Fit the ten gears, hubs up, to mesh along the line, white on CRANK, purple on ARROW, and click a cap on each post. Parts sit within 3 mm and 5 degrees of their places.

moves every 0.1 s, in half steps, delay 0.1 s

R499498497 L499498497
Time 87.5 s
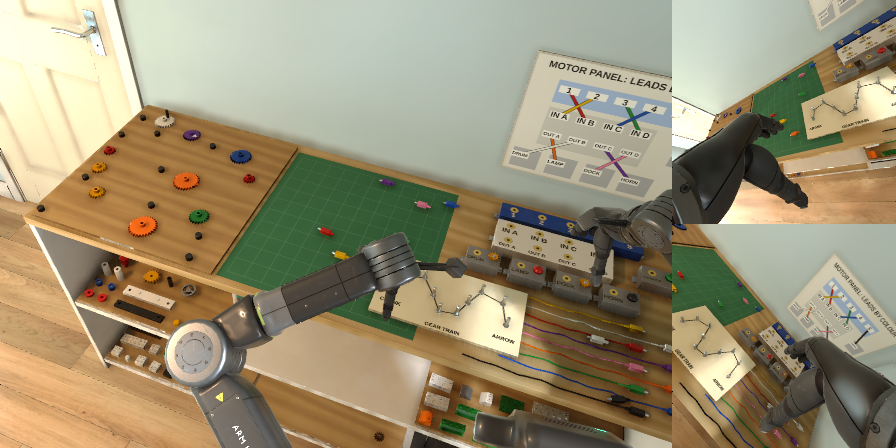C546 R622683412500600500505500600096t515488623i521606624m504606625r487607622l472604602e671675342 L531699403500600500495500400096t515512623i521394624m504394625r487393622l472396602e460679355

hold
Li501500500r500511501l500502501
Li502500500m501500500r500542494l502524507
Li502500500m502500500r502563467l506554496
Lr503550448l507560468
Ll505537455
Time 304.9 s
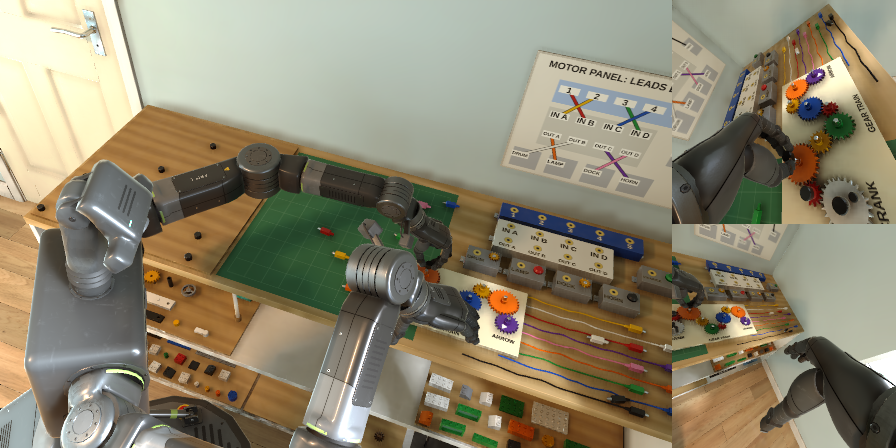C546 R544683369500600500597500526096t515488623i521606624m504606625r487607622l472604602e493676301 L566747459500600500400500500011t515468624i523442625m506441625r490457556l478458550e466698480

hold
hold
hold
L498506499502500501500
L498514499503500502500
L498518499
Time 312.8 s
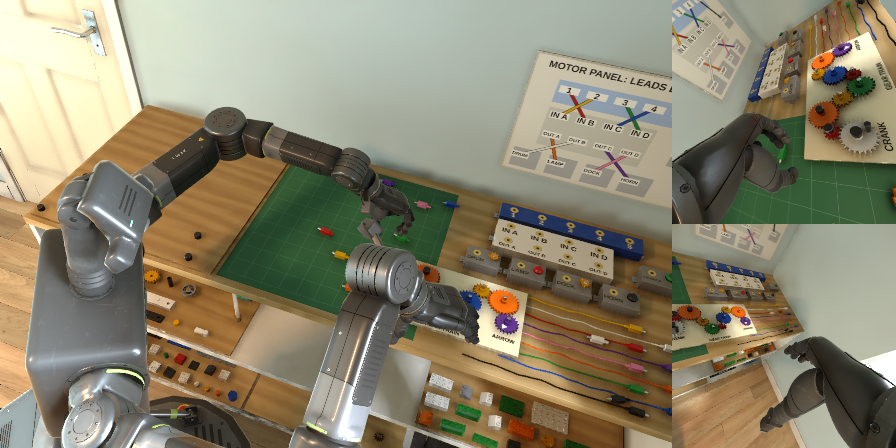C546 R544683370500600500597500526096t515488623i521606624m504606625r487607622l472604602e493676302 L538740481501600500402500480036t515479625i523428625m507427625r490460566l478460559e439691510

L398498582501472503500l501501501e408502553
L400498583499472502500e407504546
L402498580499472502500
L401498582500470500500
L402498580502470501500
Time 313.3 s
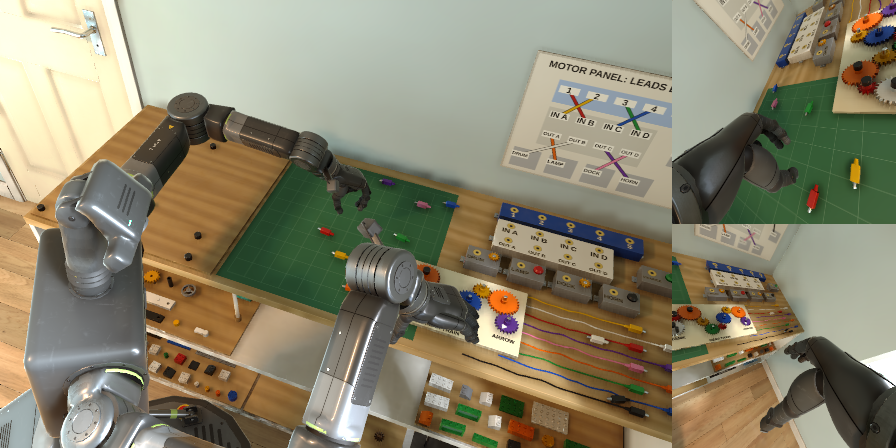C546 R544683370500600500596500526096t515488623i521606624m504606625r487607622l472604602e493676302 L514740501500600500409500458036t515479625i523428625m507427625r490460566l479461560e415693521

L402498580501470503500
L403498578499470502500
L401498582500470500500
L402498580500470500500
L403496578501470503500
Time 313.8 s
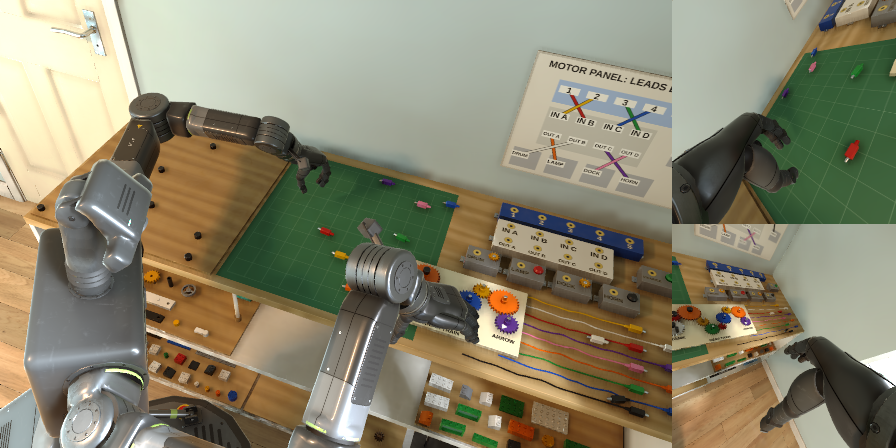C546 R544683370500600500597500526096t515488623i521606624m504606625r487607622l472604602e493676302 L490740521501600500423500436036t515479625i523428625m507427625r490460566l479461560e391698524

L400496579501470503500
L402498580502470501500
L402498580500470500500
L403496578500472500500
L401498577500472500500e431524482
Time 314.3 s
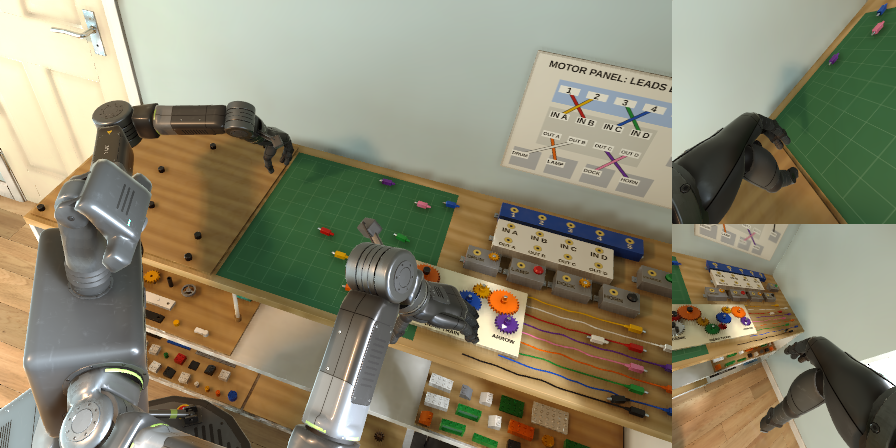C546 R544683370500600500597500526096t515488623i521606624m504606625r487607622l472604602e493676302 L466740541500600500442500419036t515479625i523428625m507427625r490460566l479461560e371703521

L403498578502474501500e437526479
Re503502502 L403496578502474501500e444528476
L402494580502476501500e448524477
L400496579500478500500
L401500577500480500500
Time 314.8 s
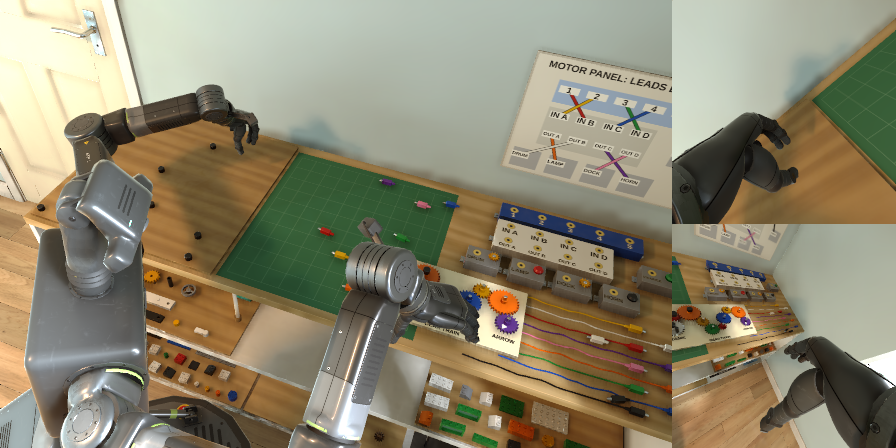C546 R544683370500600500596500526096t515488623i521606624m504606625r487607622l472604602e493676302 L442740561500600500461500408036t515479625i523428625m507427625r490460566l479461560e357709515

L403502578500480500500
L409510573502484501500
L424528561502490501500e474512486
L444544543e478514486
L468548525e485510490
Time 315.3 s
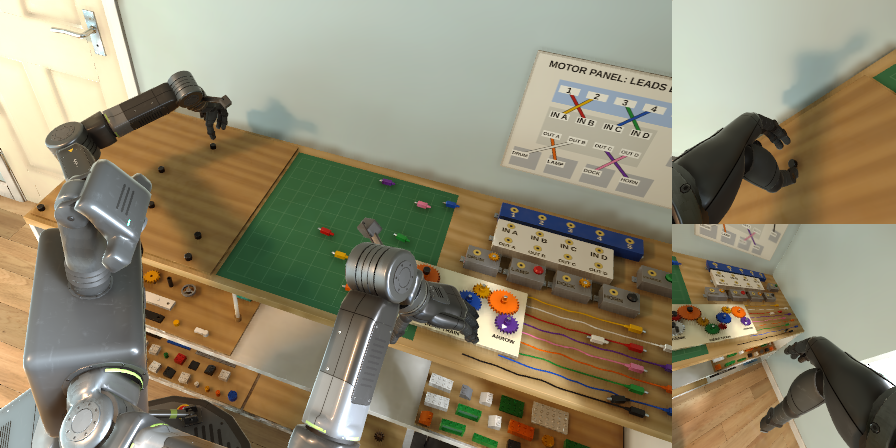C546 R544683370500600500597500526096t515488623i521606624m504606625r487607622l472604602e493677302 L420744578500600500473500404036t515479625i523428625m507427625r490460566l479461560e349712511

L483544513e490506494
L492534505e494504498
L498524499e496502500
L499514497e497500501
L499510497e499500502
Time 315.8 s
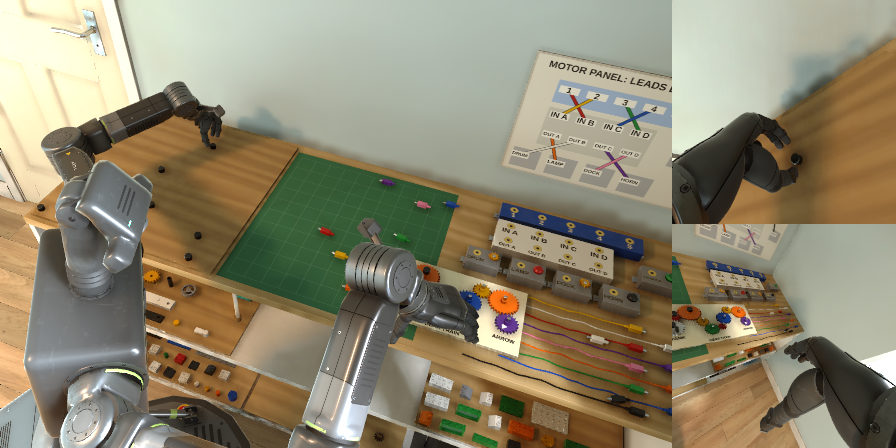C546 R544683370500600500597500526096t515488623i521606624m504606625r487607622l472604602e493677302 L417754581500600500473500404036t515479625i523428625m507427625r490460566l479461560e347712510

Le500502500
hold
hold
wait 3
L502496497
L503496495
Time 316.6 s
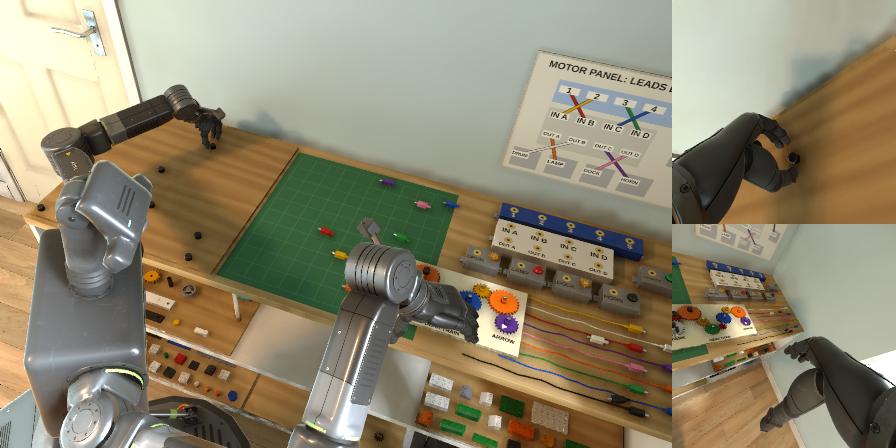C546 R544683370500600500597500526096t515488623i521606624m504606625r487607622l472604602e493677302 L417755581500600500473500404036t515479625i523428625m507427625r490460566l479461560e347713510

hold
hold
hold
L499508497t500494500i501505500m500506500
L501518498t500488500i501511500m500511500
L501522498t500488500i500512500m500512500
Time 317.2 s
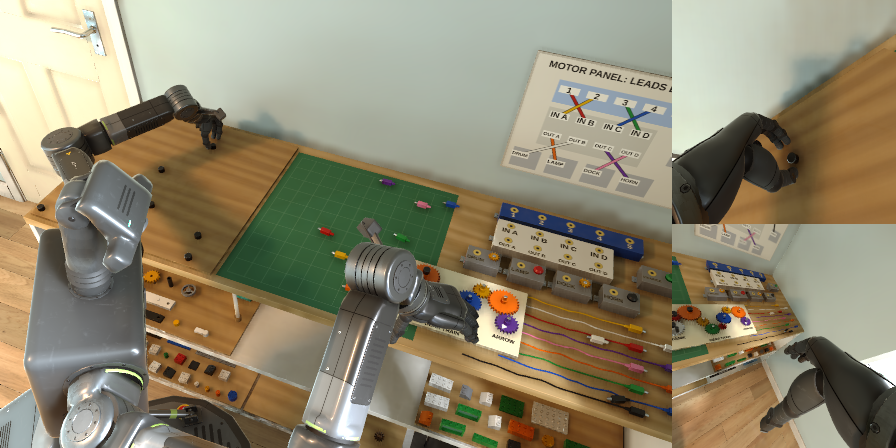C546 R544683370500600500597500526096t515488623i521606624m504606625r487607622l472604602e493677302 L418756581500600500473500404030t515476625i524430625m507431625r490460566l479461560e347712510

L501516498t500497499i499501499m500502499
L499508497t501493498i499503499m500504499r500500497l500499498
Lt501493498i500503499l501500497
Lt501492498m499505499r500500497l501500497
Lr500500497l501500497
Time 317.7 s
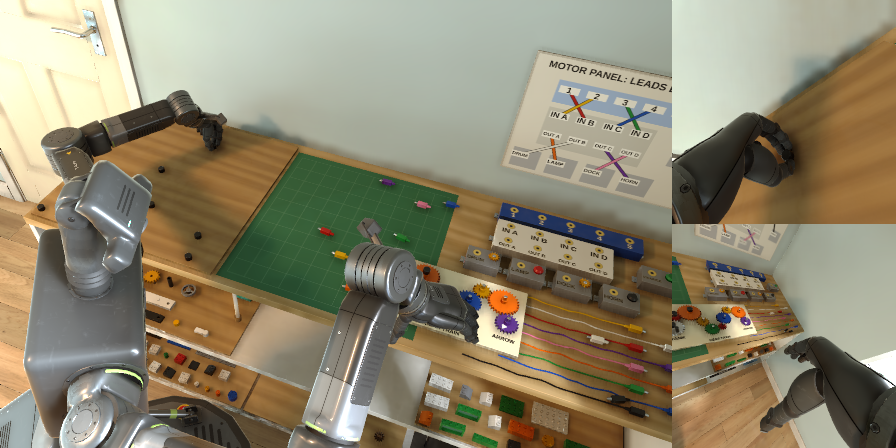C546 R544683370500600500597500526096t515488623i521606624m504606625r487607622l472604602e493677302 L418759580500600500473500404012t515466624i524439625m507439625r490460564l479461557e347712510

Lr500500497
Lr500500497l500500498
Lr500500497l500500498
hold
Lr500499497l500499498
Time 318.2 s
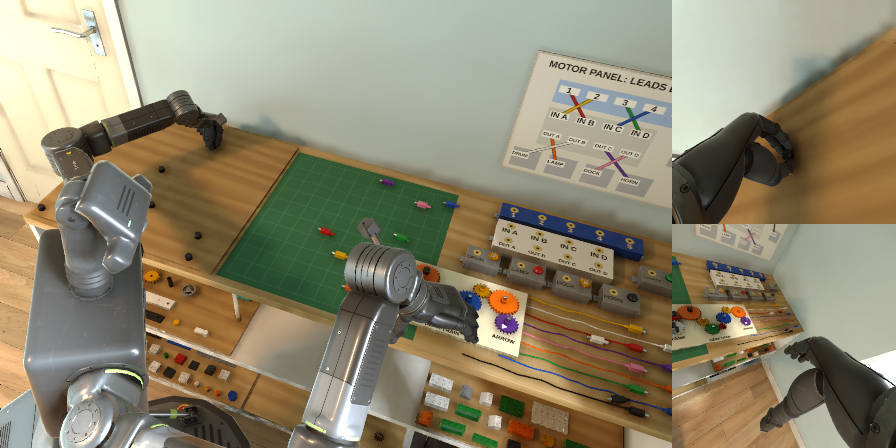C546 R544683370500600500597500526096t515488623i521606624m504606625r487607622l472604602e493677302 L418759581500600500473500404011t515466623i524439625m506439625r491460559l479461554e347712510

L499494497
L499482497
L503456495500502500500t500494499i499503500r499499499l500499499
L510426488500506500500e507500504
L529414473500512500500e512498510
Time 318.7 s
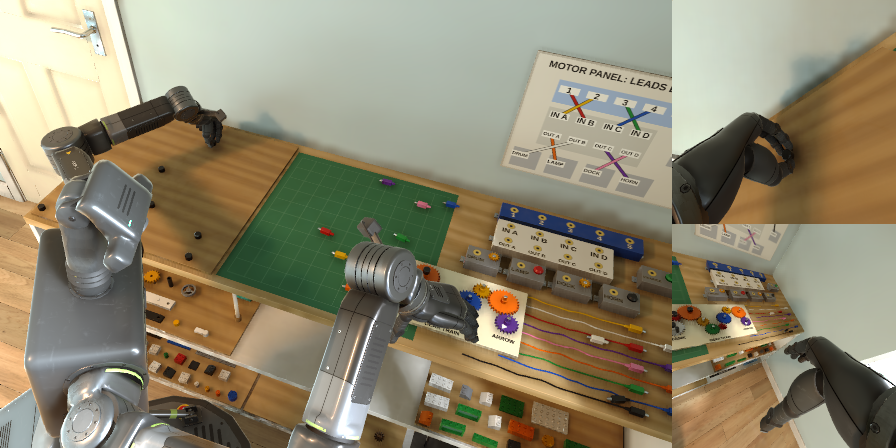C546 R544683370500600500597500526096t515488623i521606624m504606625r487607622l472604602e493677302 L419752580500600500471500404011t515466624i524439625m506439625r490459557l479459552e348712510

L549418455500516500500t500493498i499504499m500504499r500499499l500499499e518494513
L570442438500518500500e525490516
L582468426500520500500e527490517
L589490419500522500500e530488519
L591498416500524500500e535486520
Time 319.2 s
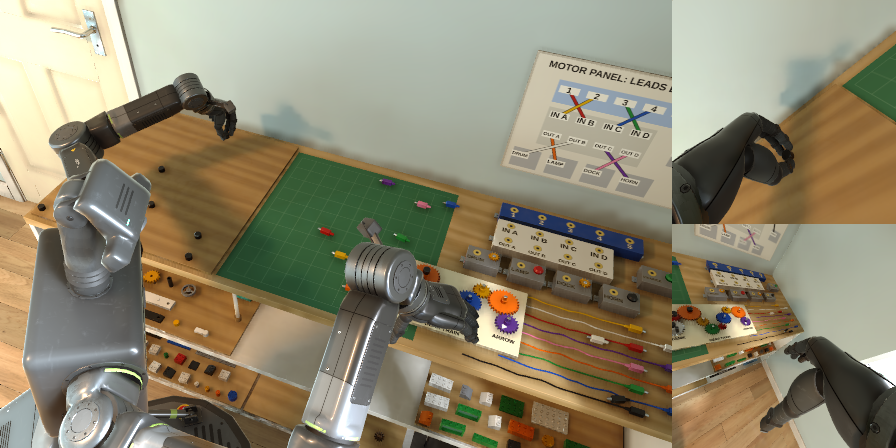C546 R544683370500600500597500526096t515488623i521606624m504606625r487607622l472604602e493676302 L436740565500600500457500410011t515466624i523439625m506439625r490458556l478458551e354710514

L590498417500524500500
L593496417498524499500
L590498417498526499500
L590498417500526500500
L590498417500528500500
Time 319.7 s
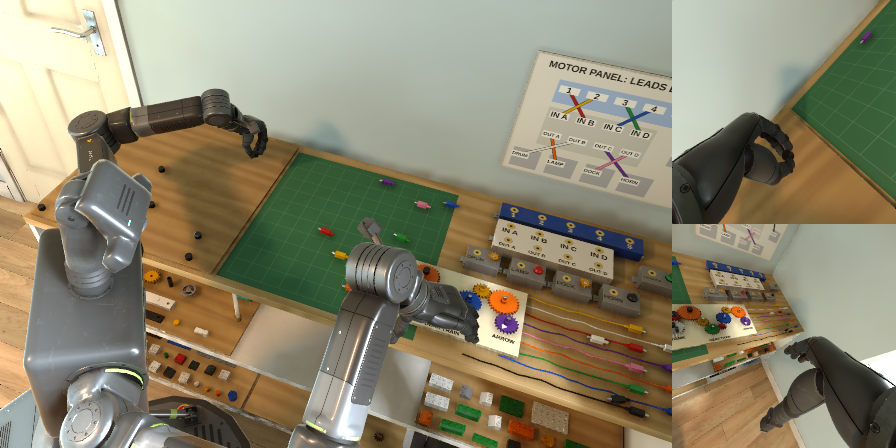C546 R544683370500600500597500526096t515488623i521606624m504606625r487607622l472604602e493676302 L458740546500600500439500421011t515466624i523439625m506439625r490458556l478458551e365705519

L590498417500528500500
L588496416498528499500
L588496416498528499500
L588496416501530498500
L588496416501530498500e582476509
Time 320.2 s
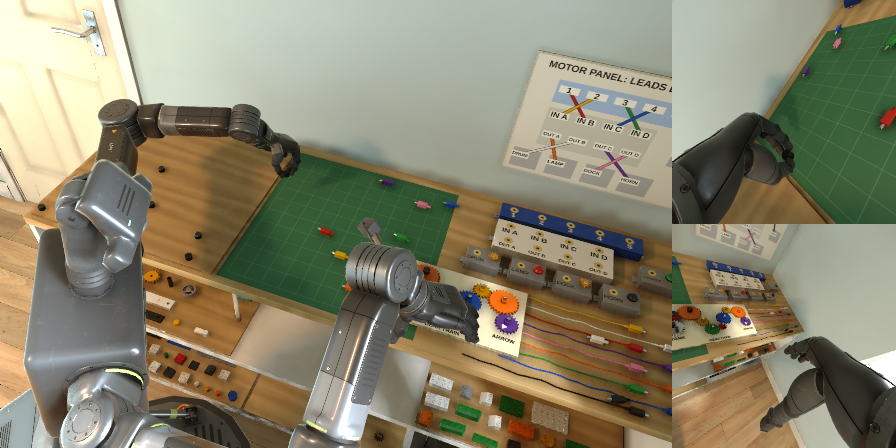C546 R544683370500600500597500526096t515488623i521606624m504606625r487607622l472604602e493676302 L481740526499600500421500438011t515466624i523439625m506439625r490458556l478458551e384700524

L589496415500530500500e591470503
L589496415500530500500e591470498
L588498416500530500500
L589498415499530497500
L589496415499528497500t499493498i500504498r500499500
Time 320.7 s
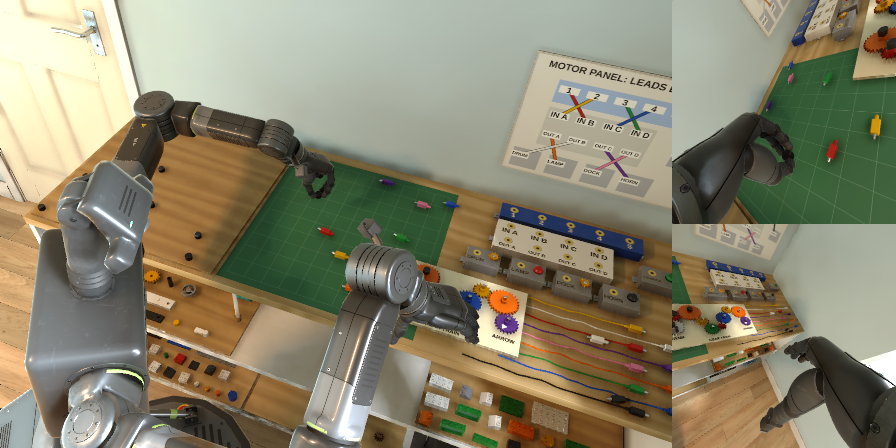C546 R544683370500600500597500526096t515488623i521606624m504606625r487607622l472604602e493677302 L503740506499600500408500460011t515466624i523439625m506439625r490458556l478458551e406694523

L587496415498526499500
L588496416500526500500
L588498416501526498500e596484461
L587498415501526498500
L586496417499526497500
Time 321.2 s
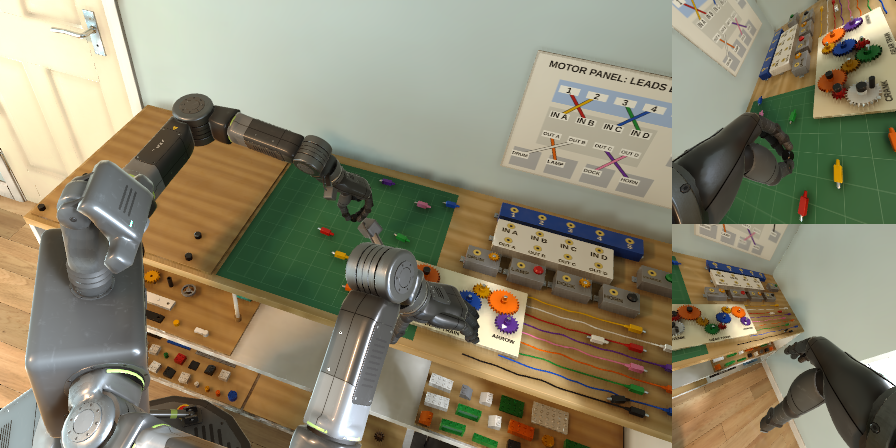C546 R544683370500600500596500526096t515488623i521606624m504606625r487607622l472604602e493676302 L526740486499600500402500482010t514466624i524440624m506439625r490457556l478458551e430690515

L587498415498524499500
L588498416500522500500
L587498415501520498500
L587498415501520498500e583504420
L584496416499518497500t501493498m501505498e581504414
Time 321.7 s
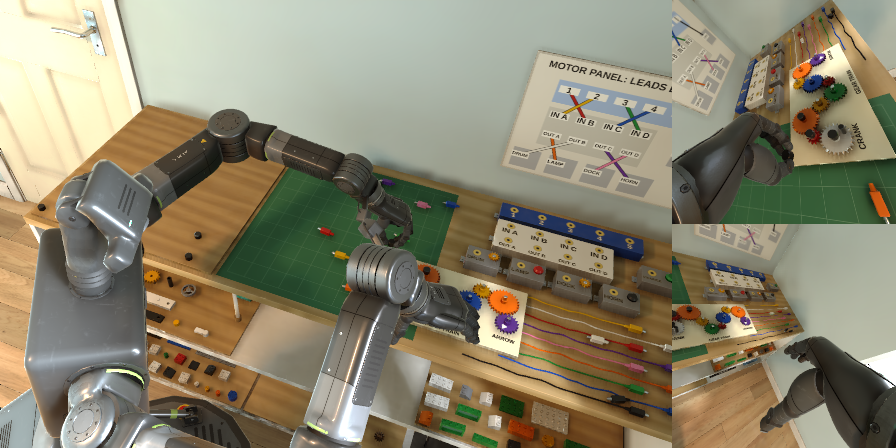C546 R544684370500600500597500526096t515488623i521606624m504606625r487607622l472604602e493676302 L548740465499600500400499501010t514466624i524440624m506439625r490457556l478458551e452691499

L585496419499514497500e577508404
L576500425499510497500e571516403
L564504436e558516409
L549510453e545518422
L535516468e530516438
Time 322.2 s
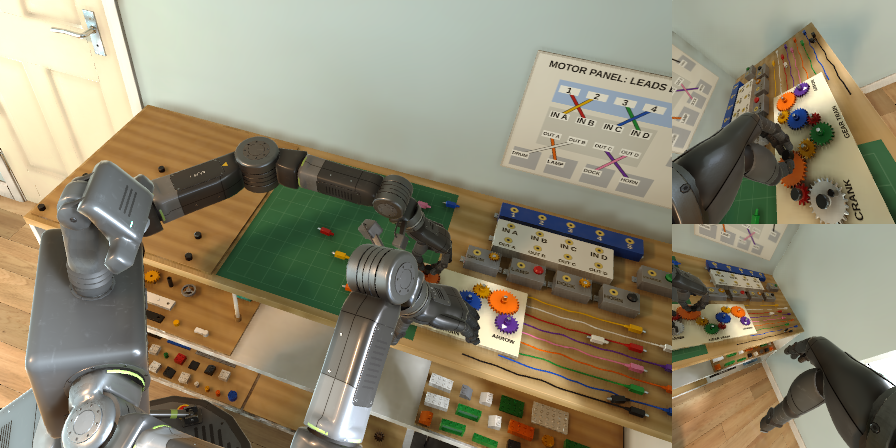C546 R544684369500600500597500526096t515488623i521606624m504606625r487607622l472604602e493676302 L566742448500600500400500508011t514466624i524441624m507439625r490457556l478458551e467694477

L520518480
L508518491t502492498i499503500m499505498
L501516498
L499512502
L497506501500500500500
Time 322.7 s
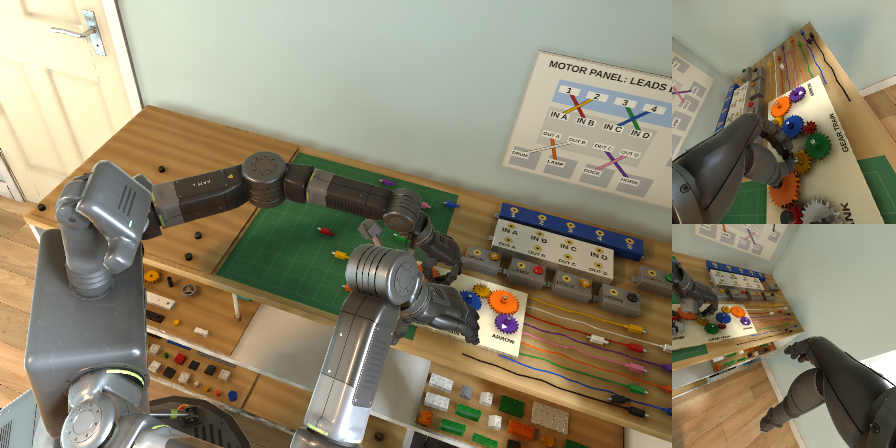C546 R544684369500600500597500526096t515488623i521606624m504606625r487607622l472604602e493676302 L569746445500600500400500508011t515466624i524440625m506440625r490457556l478458551e470697472

hold
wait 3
L496498502
L495498504
hold
L495498504
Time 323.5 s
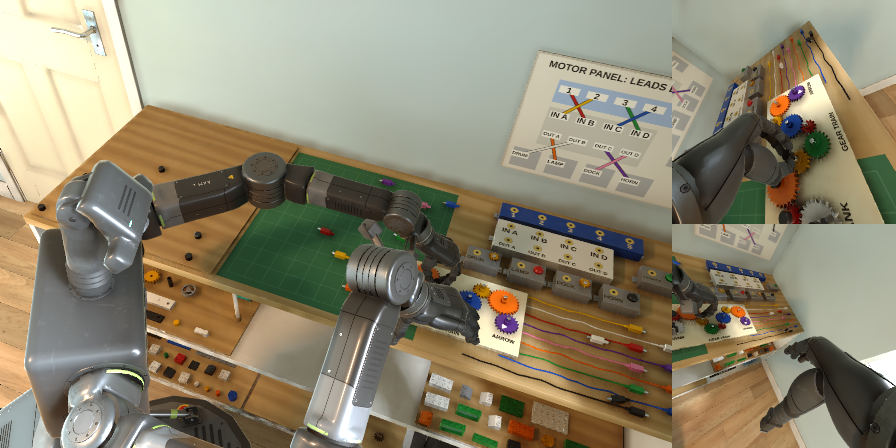C546 R544684369500600500597500526096t515488623i521606624m504606625r487607622l472604602e493676302 L569747445500600500400500508011t515466624i524440625m506440625r490457556l478458551e469697472

hold
hold
hold
L497508501
L497516501
L497518501
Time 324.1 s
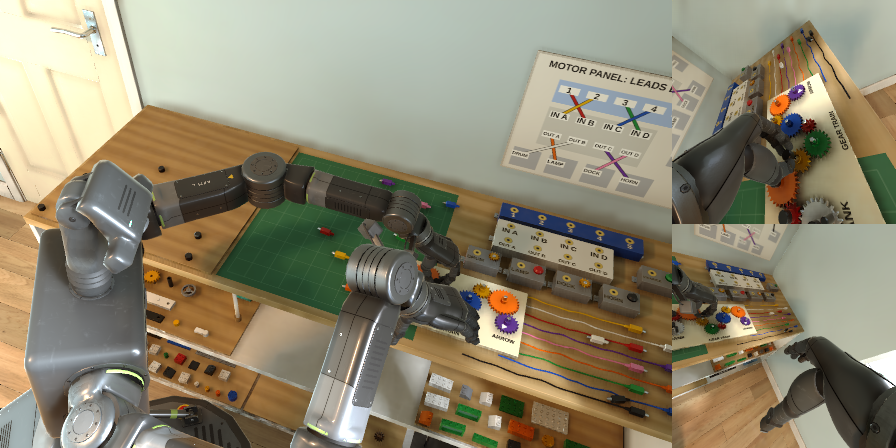C546 R544683369500600500597500526096t515488623i521606624m504606625r487607622l472604602e493676302 L569748446500600500400500508011t515466624i524440625m506440625r490457556l478458551e469698473

L497512501
L497510501
L497510501
L497508501t500493498i499504498
L497506501
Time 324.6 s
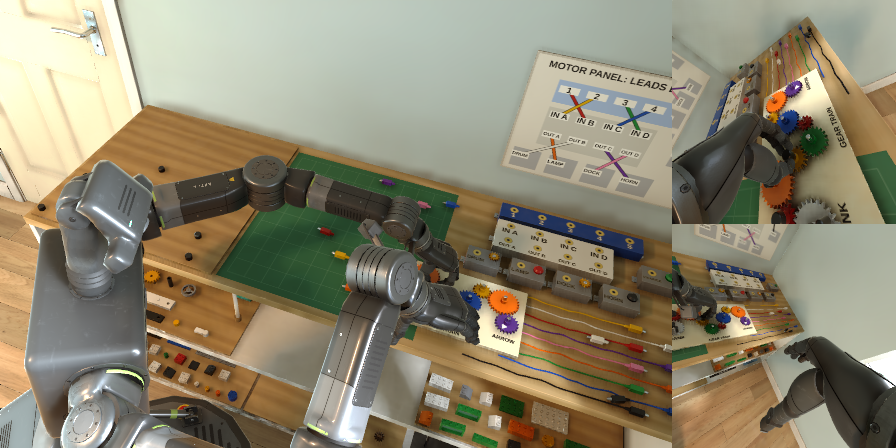C546 R544683369500600500597500526096t515488623i521606624m504606625r487607622l472604602e493676302 L569752446500600500400500508011t515466624i523440625m506440625r490457556l478458551e470700472

L497504501
hold
hold
Lt500494499i500503500m500503499
Lt500498500i500501500m500501500
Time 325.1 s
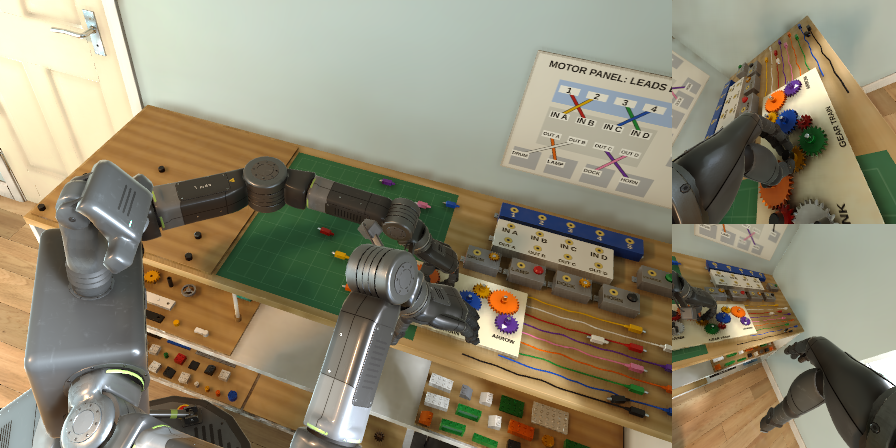C546 R544683369500600500597500526096t515488623i521606624m504606625r487607622l472604602e493676302 L569752446500600500400500508011t515466624i523440625m506440625r490457556l478458551e470700472

Lt500501500i500499500m500499500
L496496502m500499500
L496490502t500502500i500498500m500498500
L497484501t500502500i500497500m500497500
L502476501499500497500
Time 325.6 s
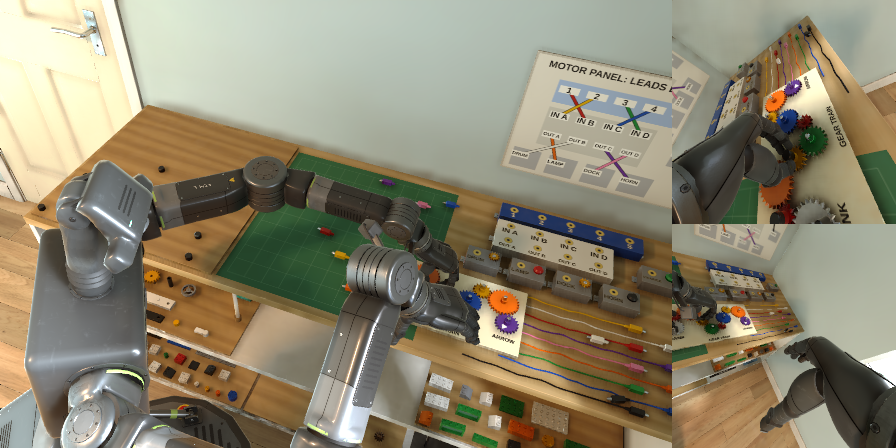C546 R544684369500600500597500526096t515488623i521606624m504606625r487607622l472604602e493676302 L569751446500600500400500508016t515468624i524437625m506437625r490457556l478458551e469700473

L507474500500500493500t500502500i500499500r500501502l500501502
L514480500499500487500m500499500r500503504l500501503
L520488498498500485500r500502506l501502506
L514498500499500487500t500501500i500499500r500501504l500501504
L507500500l500500503
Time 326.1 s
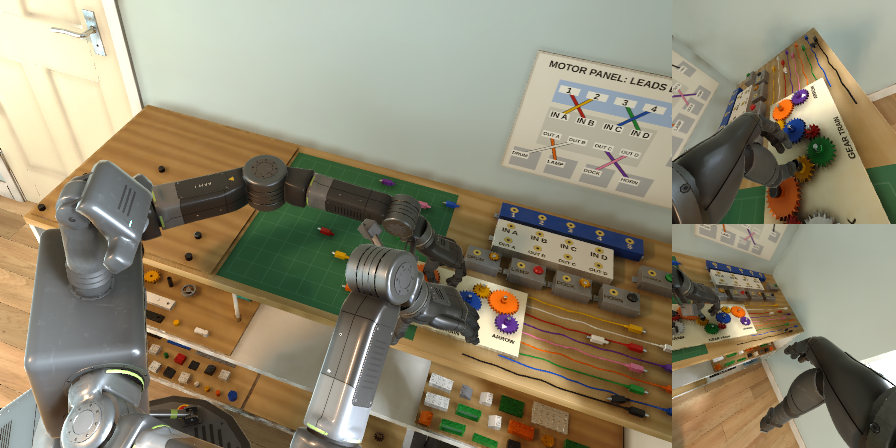C546 R544684369500600500597500526096t515488623i521606624m504606625r487607622l472604602e493676302 L573748445509600499401509508019t515470624i524436625m506435625r490460562l478460556e470700472

L502504501r500500502l500500502
L499506502
L497516501r500500502
L494526501r500500502l500500501
L496534502r500500502
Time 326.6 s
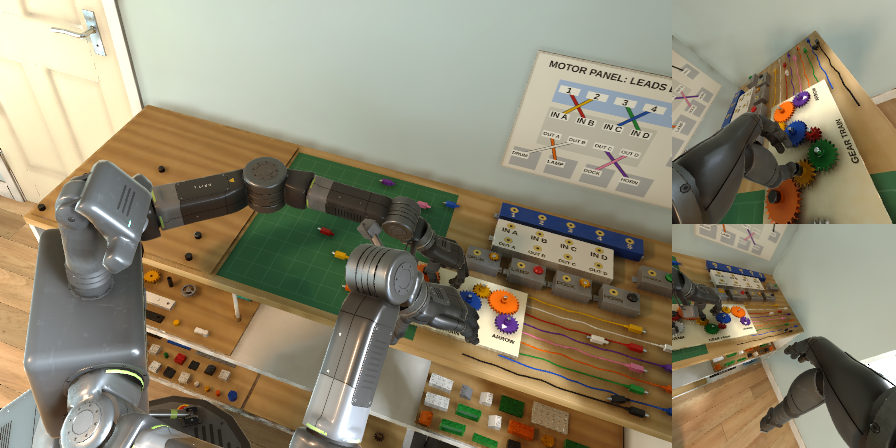C546 R544683369500600500597500526096t515488623i521606624m504606625r487607622l472604602e493676302 L573749445510599499401510508019t515470624i524435625m506435625r490460564l478460558e470701472

L498538503
Lt500503501l501501501
L501532503
L501514503t500504502
L499498502t500505502e500488504
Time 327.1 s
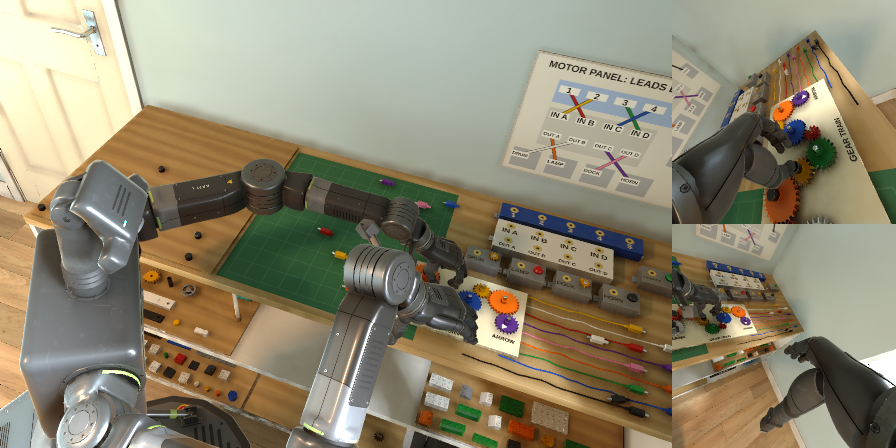C546 R544684369500600500597500526096t515488623i521606624m504606625r487607622l472604602e493676302 L573749445509600499401509508018t515468623i524435625m506435625r490460566l479461559e470701471

L494492501501500503500t500506502
L487490501501500506500
L476496501502500511500t500505501
L473502502501500513500
L480514502501500510500t500499499
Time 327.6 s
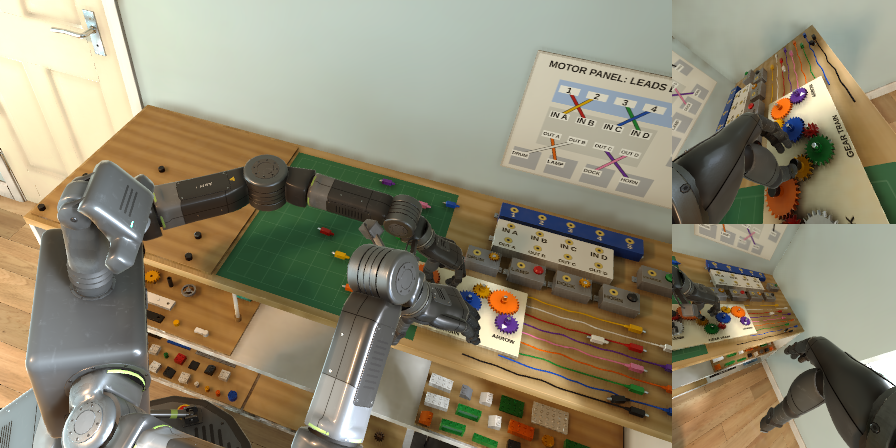C546 R544683369500600500597500526096t515488623i521606624m504606625r487607622l472604602e493676302 L570749445502600500400502508024t515474625i524435625m506435625r490460566l479461559e470699472

L490522501t500497499
L494520501501500503500
L497512501
hold
hold
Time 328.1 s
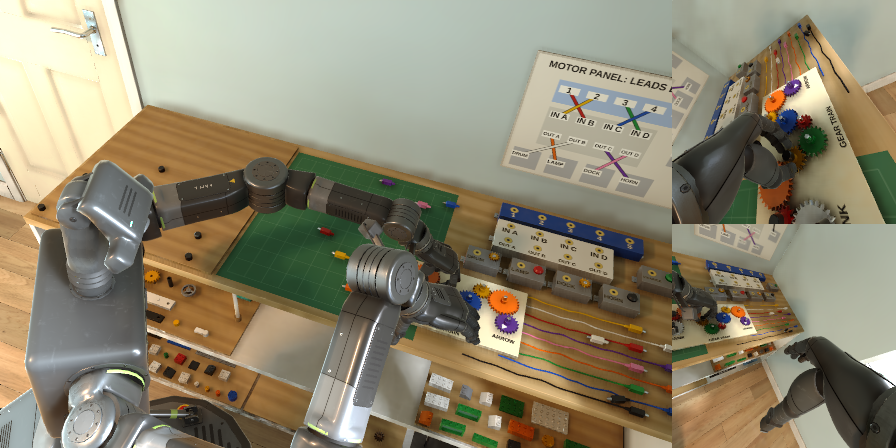C546 R544683369500600500597500526096t515488623i521606624m504606625r487607622l472604602e493676302 L569753445500600500400500508021t515472624i524435625m506435625r490460566l479461559e470700472

hold
Lt500497500i500502500m500503500
Lt500495500i500504500m500505500
Lt500495500m500505500
Lt500496500i500504500
Lt500497499i500500499m500501499
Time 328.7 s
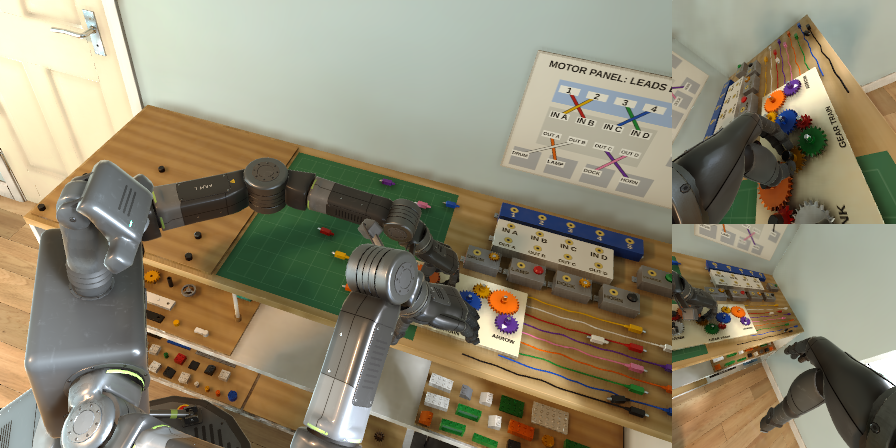C546 R544683369500600500597500526096t515488623i521606624m504606625r487607622l472604602e493676302 L569753445500600500400500508013t515468625i524439625m506440626r490460566l479461559e470700472

Lt501495498i500500499m500502498r500500497l500500498
hold
Lt500493498i500502500m500504499r500500497l501500497
L497494501r500500497
L497492501l501500498
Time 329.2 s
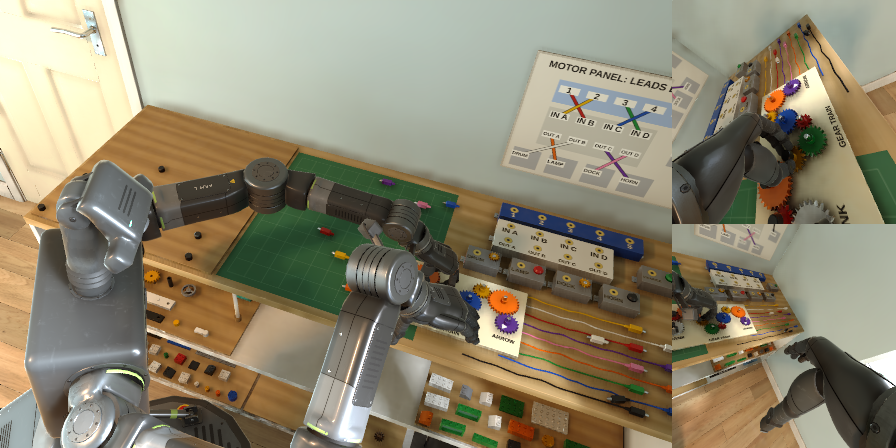C546 R544683370500600500597500526096t515488623i521606624m504606625r487607622l472604602e493676302 L569753445500600500400500508011t515467624i524440624m506440625r490460562l479461556e470700472

L497490501r500500497l500500498
Ll500500498
Lt501492498r499499498l500499498
Lt501491498i499502500m500504498r499499498l500499498
hold
Li499503499r500499498l500499498
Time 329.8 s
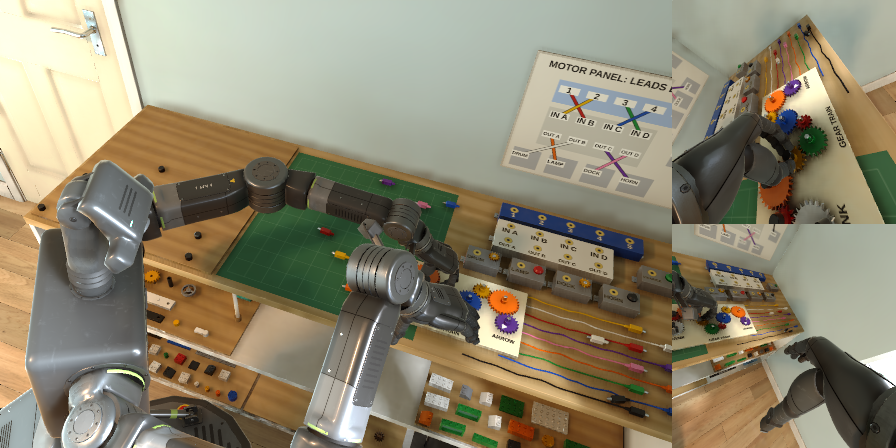C546 R544683370500600500597500526096t515488623i521606624m504606625r487607622l472604602e493676302 L569752445500600500400499508011t515467624i523440625m507440625r490459558l479460552e470700472

Lt500496499i500501499m500502499r500500499l500500499
Lt500500499i501500500m499500500r500500501l500500501
L497490501t500501500i500499500m500499500
L497484501t500501500i500498500m500498500
L497476501t500502500i500497500m500497500
L497462501t500504500i500495500m500495500r500500501l501501501
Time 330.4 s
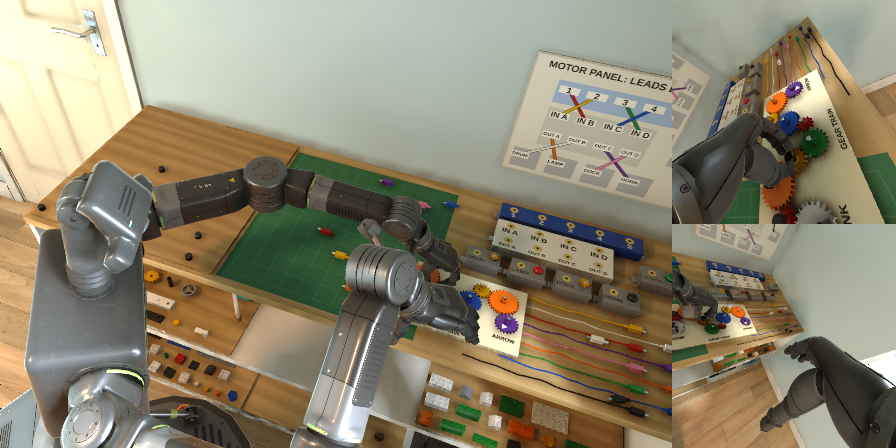C546 R544683369500600500597500526096t515488623i521606624m504606625r487607622l472604602e493676302 L569750445500600500400500508016t515469624i524438625m506438625r490459559l478460553e470699472

L496442502t500509500i500490501m500490500r500501503l500500502
L494426501t500508500m500491500r500502503l500500503
L494432501t500506500i500494500r500502503l500500503
L496446500r500500502
L497470501r500500502l500500502
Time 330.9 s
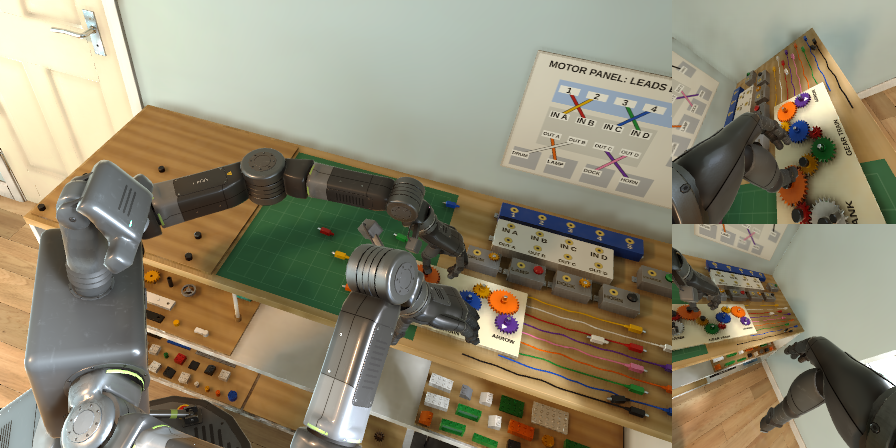C546 R544683369500600500597500526096t515488623i521606624m504606625r487607622l472604602e493676302 L569736445500600500400500508035t515478624i524428625m506428626r490461563l478460557e470693471

Lr500500502
Lr500500502
Ll501500501
Lr500499502l501501501
Lr500499501
B503494506
B507484516
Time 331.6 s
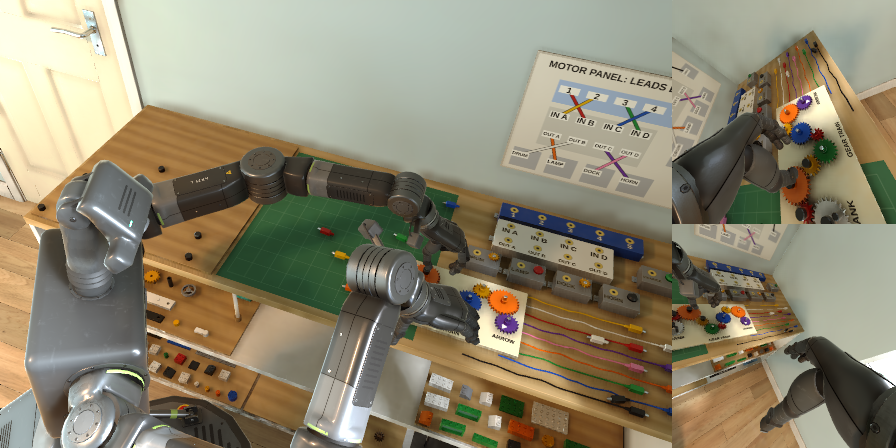C546 R544683370500600500596500526096t515488623i521606624m504606625r487607622l472604602e494676301 L569734445500600500400500508036t515479624i524428625m506428626r490460566l479461559e470692470

B513472529
B518462539
B523454547
B527448553
B529444558
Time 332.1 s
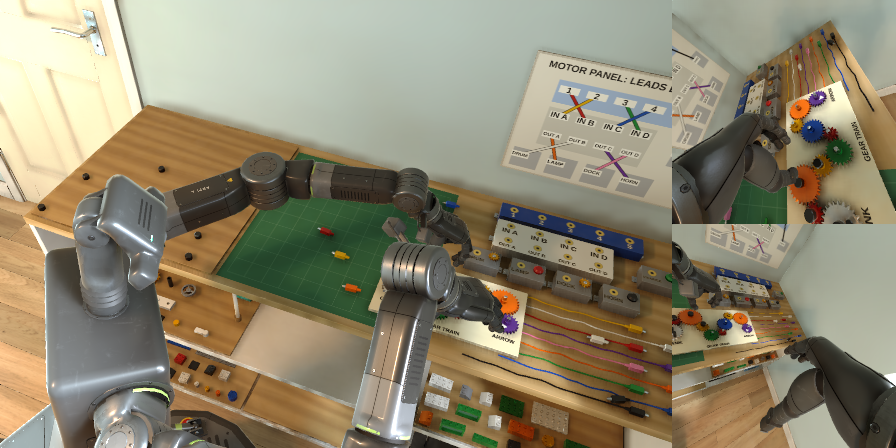C546 R559684375500600500592500539096t515488623i521606624m504606625r487607622l472604602e521676301 L573734453500600500400500495036t515479624i524428625m506428626r490460566l479461559e472692463

B530443560
B530443561
B528445558
B525449553
B522456545
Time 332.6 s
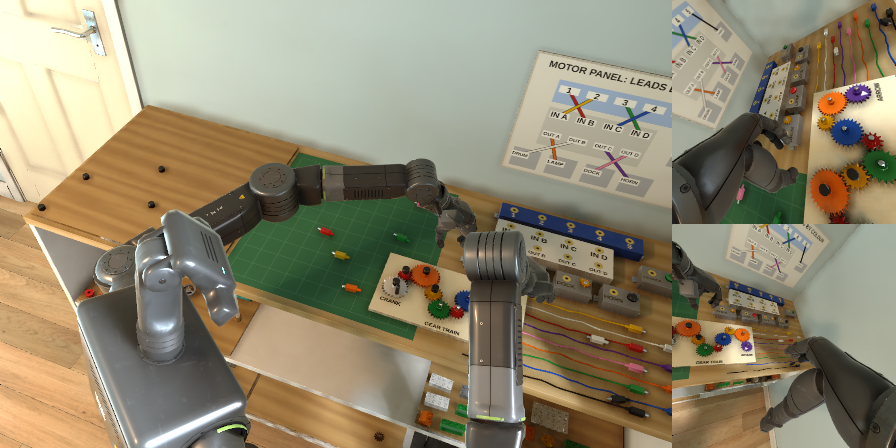C546 R582684387499600500581500558096t515488623i521606624m504606625r487607622l472604602e560676307 L579734467499600500404499473036t515479624i524428625m506428626r490460566l479461559e477692455

B518465536
B512476526
B506486515
hold
hold
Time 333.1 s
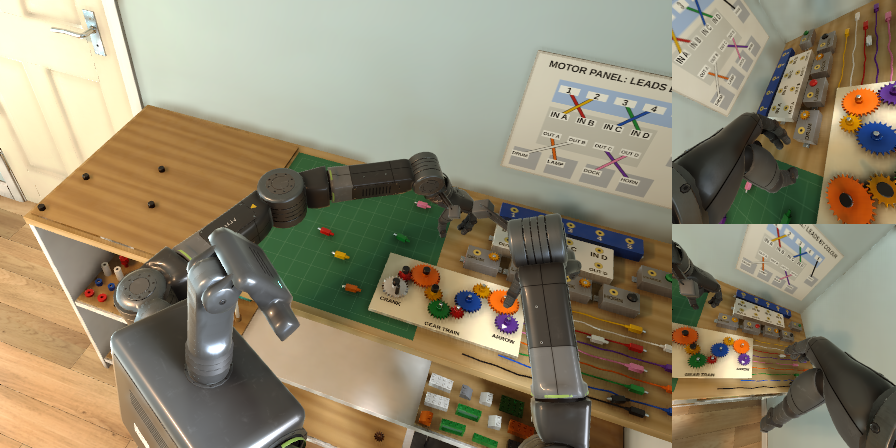C546 R591684395500600500575501566096t515488623i521606624m504606625r487607622l472604602e575676312 L580734474499600500407499463036t515479624i524428625m506428626r490460566l479461559e479692453

hold
hold
hold
hold
L496496500
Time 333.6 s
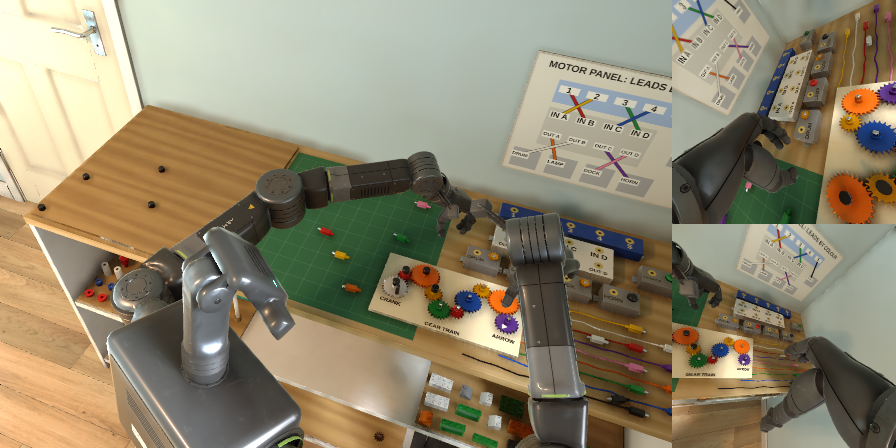C546 R591684395500600500575500566096t515488623i521606624m504606625r487607622l472604602e575676311 L580734474499600500407499463036t515479624i524428625m506428626r490460566l479461559e480692452

hold
hold
hold
hold
L483498504
L466498509
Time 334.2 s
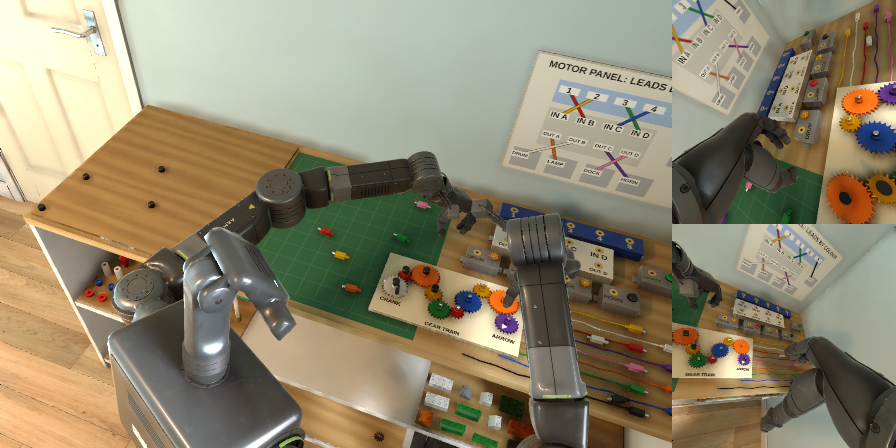C546 R591684395500600500575500566096t515488623i521606624m504606625r487607622l472604602e575676311 L580734474500600500407500463036t515479624i524428625m506428626r490460566l479461559e479692453

L436498519
L411500524
L390500532
L380500536e386496561
L378500536
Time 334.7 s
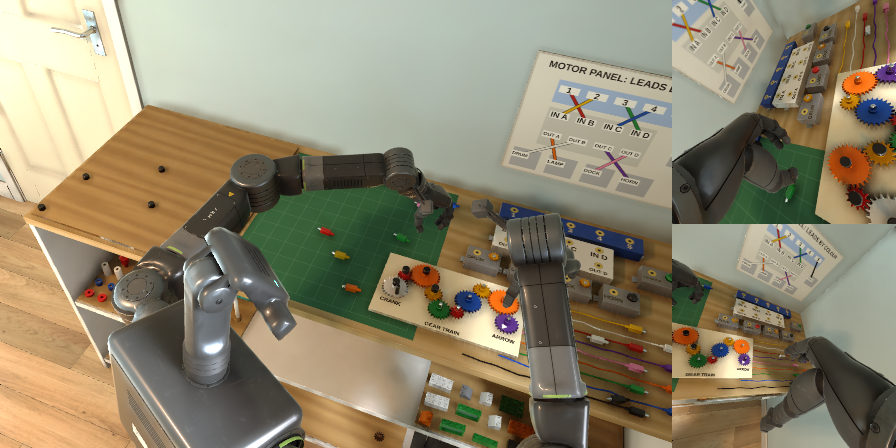C546 R591683395500600500575500566096t515488623i521606624m504606625r487607622l472604602e575676311 L561735479500600500407500463036t515479624i524428625m506428626r490460566l479461559e456691468

L376500535
L377502534499494502500
L378502536499486502500
L378502536499480502500e388498512
L379500535500478500500
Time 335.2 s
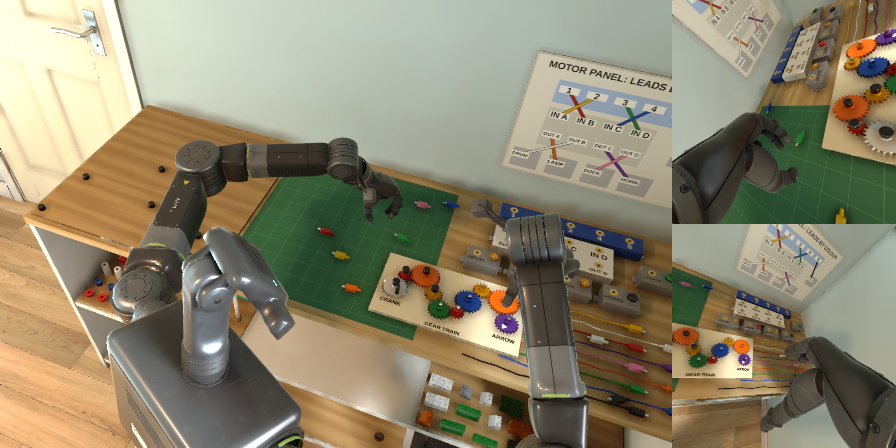C546 R591683395500600500575500566096t515488623i521606624m504606625r487607622l472604602e575676311 L531735488500600500409500458036t515479624i524428625m506428626r490460566l479461559e427692475

L379500535500476500500
L379500535499476502500
L379500535499474502500
L379500535500472500500
L377502534500470500500
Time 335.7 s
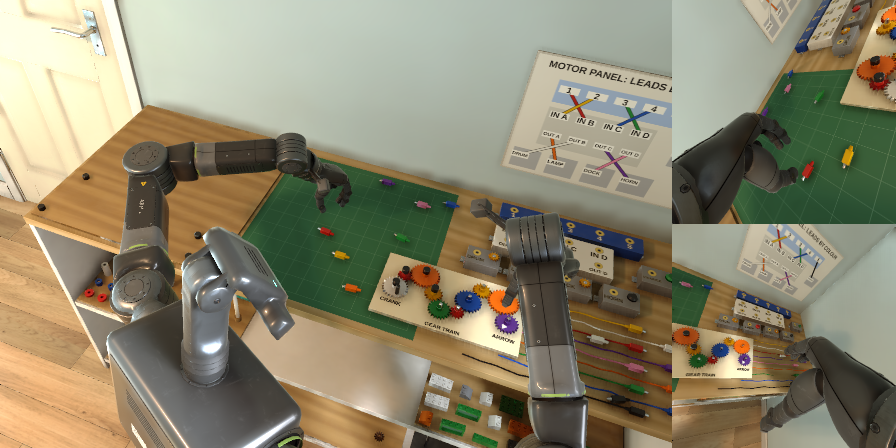C546 R591683395500600500575500566096t515488623i521606624m504606625r487607622l472604602e575676311 L502736496500600500420500440036t515479624i524428625m506428626r490460566l479461559e401695472

L379502535499468502500
L379502535499468502500
L380500533500468500500
L378500532502468501500
L378500532501466503500
